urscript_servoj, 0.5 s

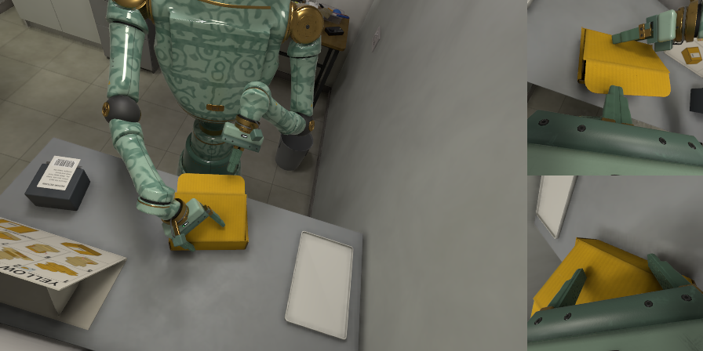R joints 51 6 -40 56 86 -85 21, 569 -5 91, 10 59 -80, 51 -72 -47, 100. L joints 26 15 -43 132 61 -131 98, 400 56 196, 54 -23 -81, -12 -97 19, 0. Torso joints 435. Base. Camera 896 -11 901, -55 19 -82, 5 98 19
servoj([0.8958, 0.0963, -0.7023, 0.9769, 1.5091, -1.4849, 0.3587]) # right
rq_move(23) # right
servoj([0.4569, 0.2548, -0.7535, 2.3064, 1.0563, -2.2937, 1.7062]) # left
rq_move(255) # left
set_torso([0.435])
set_base([0.000, 0.000, 0.0000])

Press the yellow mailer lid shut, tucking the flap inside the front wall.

servoj([0.8936, 0.0964, -0.7077, 0.9796, 1.5021, -1.4863, 0.3589]) # right
servoj([0.4254, 0.2131, -0.8837, 2.2839, 0.8522, -2.1523, 1.6820]) # left
set_base([0.000, 0.000, -0.0001])
